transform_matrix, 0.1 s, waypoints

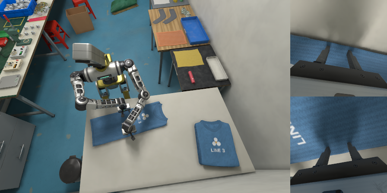R 342 83 799, 0 0 -100, 0 -100 0, 55. L 546 86 797, 0 0 -100, 1 -100 0, 55. Base. Camera 868 181 1981, -47 9 -88, 27 96 -4
right matrix: 1.000 0.002 0.000 0.342 0.002 -1.000 0.003 0.083 0.000 -0.003 -1.000 0.799; gripper: 0.055
left matrix: 1.000 0.009 -0.002 0.546 0.009 -1.000 0.003 0.086 -0.002 -0.003 -1.000 0.797; gripper: 0.055
base: 0.000 0.000 0.000

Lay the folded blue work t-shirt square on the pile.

right matrix: 1.000 0.012 -0.008 0.342 0.012 -1.000 -0.001 0.083 -0.008 0.001 -1.000 0.794
left matrix: 1.000 0.003 -0.006 0.545 0.003 -1.000 0.007 0.087 -0.006 -0.007 -1.000 0.793
